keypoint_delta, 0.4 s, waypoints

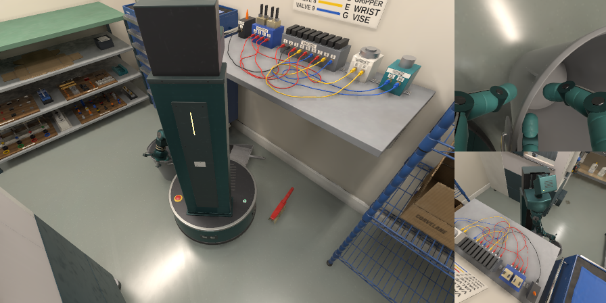R -480 1141 1021, -22 94 26, 27 -20 94, 34, tips 0 -25 153, 22 12 152, -22 13 153. Base. Camera 1391, -2 72 69, 100 3 0

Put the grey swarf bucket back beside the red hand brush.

R500517500501499504499500496t500502499i500500500m501500499 B500500500
